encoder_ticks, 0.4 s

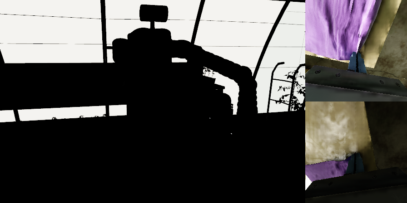R joints 67 2 -90 78 66 -90 81, 724 231 813, -1 -10 -99, 7 99 -10, 2. L joints 70 31 -86 65 82 -74 31, 953 216 813, -1 -10 -100, 6 99 -10, 2. Torso joints 754. Base. Camera 1752 -375 1282, -95 22 -23, 22 98 1
2810,2072,1023,2932,2802,1026,2967,2,2850,2396,1072,2791,2976,1201,2399,2,754,0,0,2048

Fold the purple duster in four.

2808,2083,1029,2949,2799,1035,2972,0,2855,2394,1067,2795,2969,1192,2408,0,754,0,0,2048
